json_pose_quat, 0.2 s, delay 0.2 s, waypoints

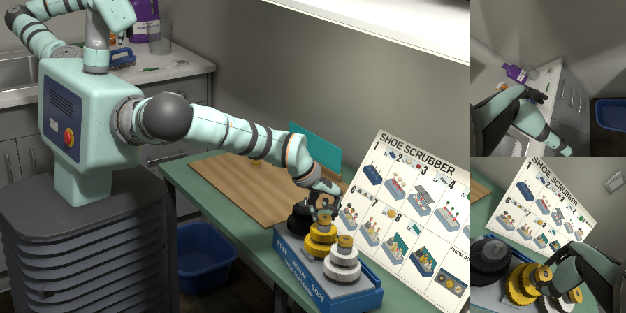R 302 -582 173, 0 0 -100, 85 -53 -1, 16, tips 8 20 104, 13 60 106, 6 38 53. L 380 450 343, 0 0 -100, -76 -64 0, 81, tips 13 10 103, 18 -89 104, 3 -90 105. Base. Camera -543 -1285 862, 57 69 -45, 78 -63 2
{"right": {"position": [0.302, -0.582, 0.173], "rotation": [0.003, -0.874, -0.486, 0.000], "gripper": 0.016, "thumb": [0.008, 0.020, 0.104], "index": [0.013, 0.060, 0.106], "middle": [0.006, 0.038, 0.053]}, "left": {"position": [0.380, 0.450, 0.343], "rotation": [0.000, 0.907, -0.421, -0.001], "gripper": 0.081, "thumb": [0.013, 0.010, 0.103], "index": [0.018, -0.089, 0.104], "middle": [0.003, -0.090, 0.105]}, "base": [0.000, 0.000, 0.000]}

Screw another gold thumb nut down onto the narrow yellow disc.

{"right": {"position": [0.300, -0.585, 0.173], "rotation": [0.003, -0.720, -0.694, 0.004], "gripper": 0.026, "thumb": [0.011, 0.013, 0.104], "index": [0.013, 0.067, 0.105], "middle": [0.006, 0.037, 0.057]}, "left": {"position": [0.380, 0.449, 0.343], "rotation": [-0.001, 0.907, -0.421, -0.001]}}
